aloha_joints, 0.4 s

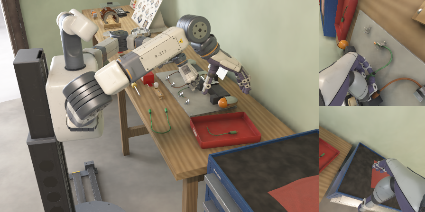R joints -7 128 33 86 119 -76 17, 504 -396 357, 0 0 -100, 100 0 0, 96, tips 15 -12 123, 21 106 124, 4 106 125, -13 107 122, -28 104 102. L joints 89 61 -88 103 88 -57 -51, 591 270 14, 43 28 -86, -16 96 23, 0, tips 17 -36 106, 19 -56 109, 7 -45 63, -10 -42 56, -22 -42 51. Torso joints 596. Base. Camera 167 -1274 839, 14 85 -50, 99 -17 -2
[1.553, 1.070, -1.531, 1.793, 1.540, -0.995, -0.892, 0.00, 0.017, -0.036, 0.106, 0.019, -0.056, 0.109, 0.007, -0.045, 0.063, -0.010, -0.042, 0.056, -0.022, -0.042, 0.051, -0.127, 2.241, 0.579, 1.494, 2.071, -1.326, 0.292, 1.00, 0.015, -0.012, 0.123, 0.021, 0.106, 0.124, 0.004, 0.106, 0.125, -0.013, 0.107, 0.122, -0.028, 0.104, 0.102, 0.596, 0.000, 0.000, 0.000]

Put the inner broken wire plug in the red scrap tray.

[1.574, 1.081, -1.514, 1.811, 1.561, -1.022, -0.883, 0.00, 0.022, -0.056, 0.093, 0.024, -0.035, 0.091, 0.007, -0.045, 0.063, -0.010, -0.042, 0.056, -0.021, -0.041, 0.051, -0.124, 2.240, 0.578, 1.496, 2.070, -1.327, 0.292, 1.00, 0.015, -0.012, 0.123, 0.021, 0.106, 0.124, 0.004, 0.106, 0.125, -0.013, 0.107, 0.122, -0.028, 0.104, 0.102, 0.596, 0.000, 0.000, 0.000]
